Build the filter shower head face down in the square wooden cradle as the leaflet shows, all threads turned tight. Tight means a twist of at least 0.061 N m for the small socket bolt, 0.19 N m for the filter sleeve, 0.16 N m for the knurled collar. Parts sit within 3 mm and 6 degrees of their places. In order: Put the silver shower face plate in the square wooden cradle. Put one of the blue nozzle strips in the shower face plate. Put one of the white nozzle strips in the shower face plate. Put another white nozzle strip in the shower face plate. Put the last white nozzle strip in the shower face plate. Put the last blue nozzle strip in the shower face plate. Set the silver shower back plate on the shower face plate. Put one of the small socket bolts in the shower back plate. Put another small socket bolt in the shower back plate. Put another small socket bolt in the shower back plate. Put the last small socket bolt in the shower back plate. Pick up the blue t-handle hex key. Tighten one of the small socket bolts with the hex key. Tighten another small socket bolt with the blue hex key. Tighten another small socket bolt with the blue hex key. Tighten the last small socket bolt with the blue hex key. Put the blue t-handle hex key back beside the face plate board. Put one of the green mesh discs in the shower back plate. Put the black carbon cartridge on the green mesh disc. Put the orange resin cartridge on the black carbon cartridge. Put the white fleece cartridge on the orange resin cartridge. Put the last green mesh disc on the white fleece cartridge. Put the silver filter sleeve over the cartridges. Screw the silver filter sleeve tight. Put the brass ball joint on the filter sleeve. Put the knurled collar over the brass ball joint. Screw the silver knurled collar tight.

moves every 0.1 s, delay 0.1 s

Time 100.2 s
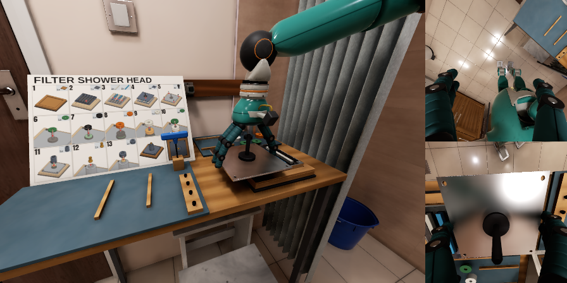C522 R525550339500600500406500466126t500418641i512581642m488581642e592460330 L426469225500600500562499578126t500575645i512426647m488426647e405434157 E448522

R532503533
R524506525
R516508516m500487505
R508508507
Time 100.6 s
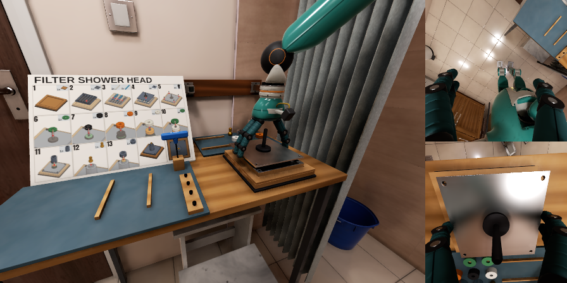C522 R538551353500600501406500466126t500418641i512581642m488581642e589445326 L426469225500600500562499578126t500575645i512426647m488426647e406434157 E448522

R502506502
R500504500
hold
hold
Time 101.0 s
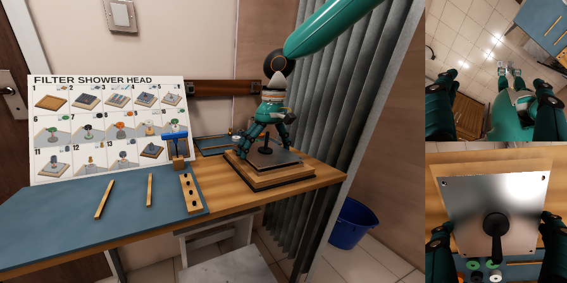C522 R541554354500600501406501466126t500418641i512581642m488581642e590447327 L426469225500600500562499578126t500575645i512426647m488426647e405433157 E448522

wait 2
R500501499
R500502499
R500504500
R500505500
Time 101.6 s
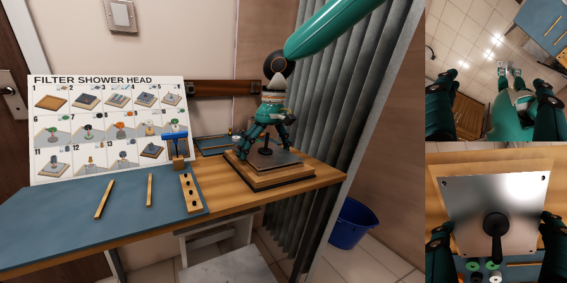C522 R541555354501600501406501466126t500418641i512581642m488581642e590448327 L426469225500600500562500578126t500575645i512426647m488426647e405434157 E448522

R500505500
R500503500
hold
hold
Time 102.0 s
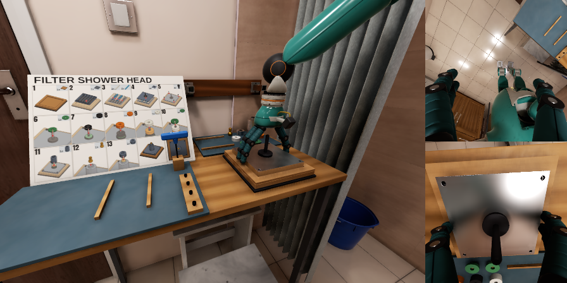C522 R541557354501600501406501466126t500418641i512580643m488580642e591450327 L426469225500600500562499578126t500575645i512426647m488426647e405434157 E448522

Rt500507503i500495502m500494502
Rt500501500i500500501m500500501
Rt500499499i500502499m500502499
Rt500498498i500503498m500503498
Rt500497498i500503497m500503497 L500500500
Rt500493496i500507495m500507495
hold
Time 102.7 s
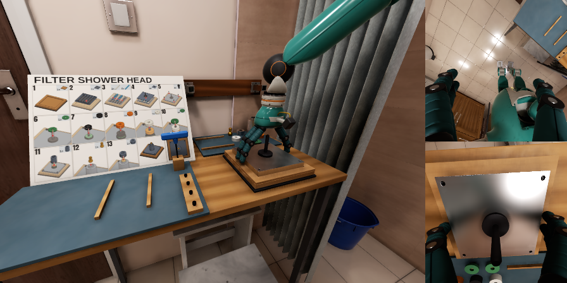C522 R541557354501600501406501466126t500414638i512584640m488584640e591450327 L426469225500600500562500578126t500575645i512426647m488426647e405434157 E448522

Ri500505497m500505497
hold
hold
Ri500501499
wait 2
R500492500
